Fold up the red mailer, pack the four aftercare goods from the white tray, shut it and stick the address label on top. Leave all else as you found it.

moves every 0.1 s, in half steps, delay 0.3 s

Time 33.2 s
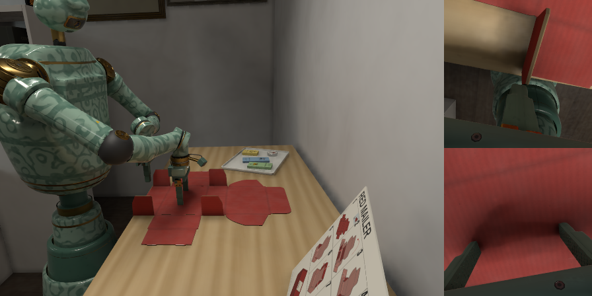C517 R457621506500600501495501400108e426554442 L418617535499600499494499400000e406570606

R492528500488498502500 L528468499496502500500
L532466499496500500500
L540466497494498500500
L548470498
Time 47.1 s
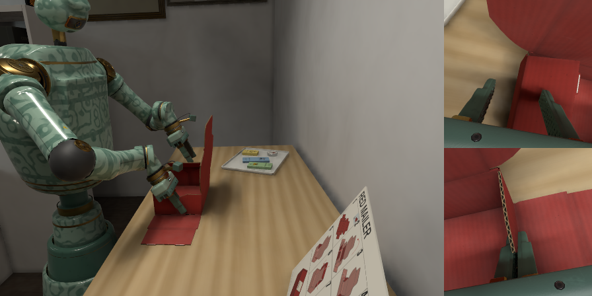C517 R463619473552585497493501400002e413551408 L466597531549587497493501400065e415569596

hold
L498522494
L498540488500500500497
L500546494
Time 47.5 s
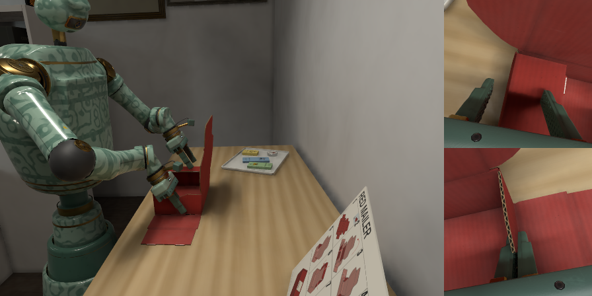C517 R463619473552585497493501400002e413551408 L466599528550586497493500400065e415570595

L500544504500500500493
L500540510
L502536512500500502489
L502534514
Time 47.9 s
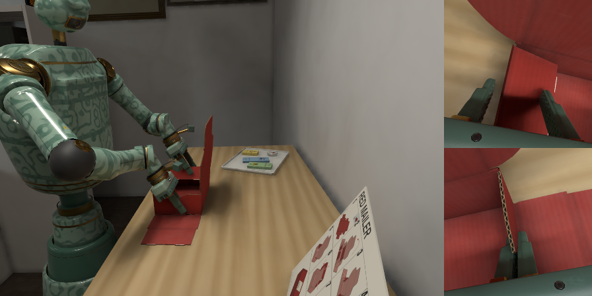C517 R463619473552585497493501400002e413551408 L466607527550586497493500400055e412571595

L501528516502500500488
L502516512
L502508512500500500467
L502504512
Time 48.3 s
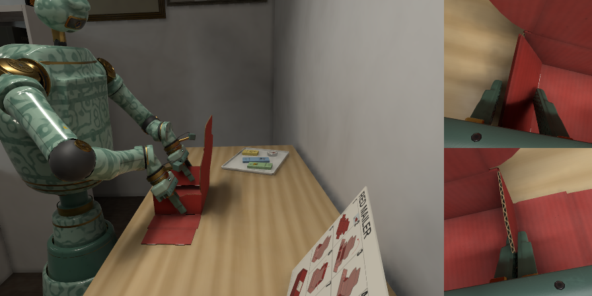C517 R463619473552585497493501400002e413551408 L466614529550587496493500400033e411572597

L502500504
R500508498
L502500500
hold
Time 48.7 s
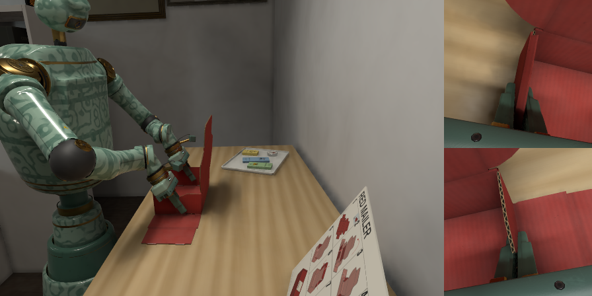C517 R463619473552585497494501400002e413551408 L466615532550587496493500400009e410571599

hold
L502512500500500500509
L502524500
L502534500
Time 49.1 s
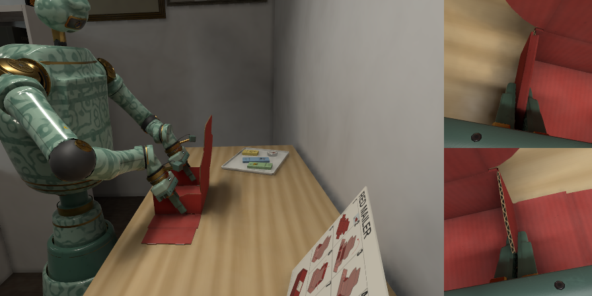C517 R463619473552586497494501400002e413551408 L466615532550587497493501400008e410571599

L500532500500498502509e500500498
L500528500500500504500
L502526502504500500500
hold
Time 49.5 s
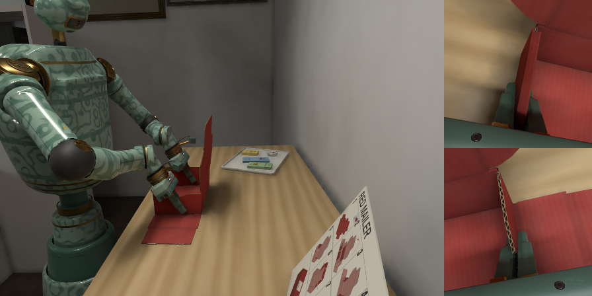C517 R463619473552585497494501400002e413551409 L466618532550586497493501400010e410571599

L504522502
L504522502
hold
hold
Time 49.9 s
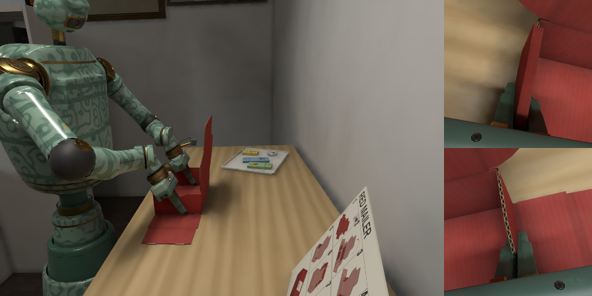C517 R463619473552585497494501400002e413551409 L466619532548588498493501400010e410571599

L504524502
L504526502
L504526502504500496500
L504526504
L504526504504500494500
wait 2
L504512502500498494508
L504500500496498496500
L504498498
L504500498500500494508
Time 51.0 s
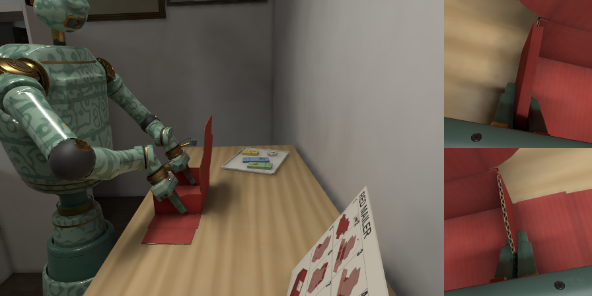C517 R463619473552585497493501400002e413551409 L466619532548588498493501400010e410571599

L502510498
L502518498
L502522500502500498508
L502526502
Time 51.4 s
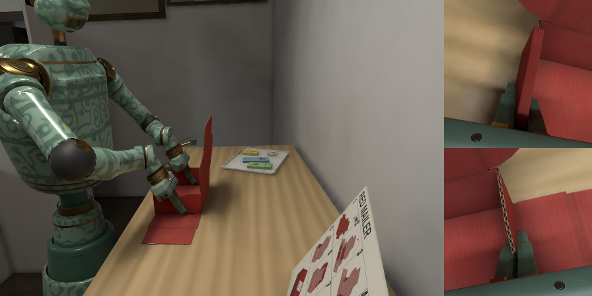C517 R463619473552585497493501400002e413551408 L466619532549587497494501400009e410571599

L502526502502500496500
hold
L502524502502500496500
hold
